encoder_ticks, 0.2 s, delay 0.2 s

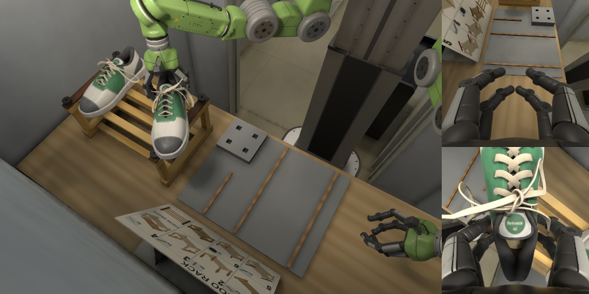R joints 39 -3 97 27 82 -152 86, 482 -430 296, 23 17 -96, 60 -80 0, 69, tips 18 -44 146, 18 40 146, -18 43 146, -18 -43 146. L joints 26 -1 86 11 100 -144 42, 514 231 203, 2 -70 -71, -100 -3 0, 33, tips 18 25 147, 18 -25 146, -18 -8 147, -18 8 146. Torso joints 774. Base. Camera 880 50 1024, -39 -30 -87, -55 84 -4
2491,2011,3146,2350,2979,313,3030,69,18,-44,146,18,40,146,-18,43,146,-18,-43,146,2347,2035,3021,2171,3183,414,2531,33,18,25,147,18,-25,146,-18,-8,147,-18,8,146,774,0,0,2048

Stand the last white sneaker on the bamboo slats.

2533,1947,3148,2440,2936,336,3160,54,18,-13,140,18,-5,131,-18,-4,131,-18,4,131,2347,2035,3021,2171,3183,414,2531,33,18,25,147,18,-24,146,-18,-8,147,-18,8,146,775,0,0,2048
